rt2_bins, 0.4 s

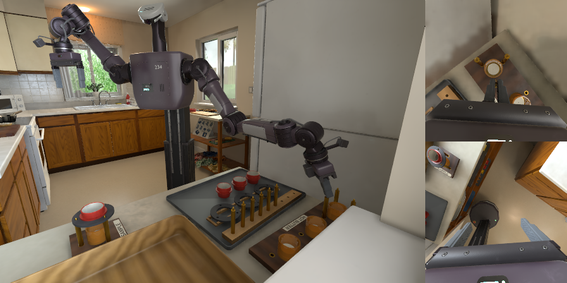R 373 -239 460, 0 0 -100, 0 -100 0, 110. L 371 750 113, -6 38 -92, 98 17 0, 5. Base. Camera 1059 557 452, -93 -27 -26, -27 96 -1

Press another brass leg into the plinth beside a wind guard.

0 128 126 128 128 128 128 0 128 127 118 128 128 128 255 128 128 128
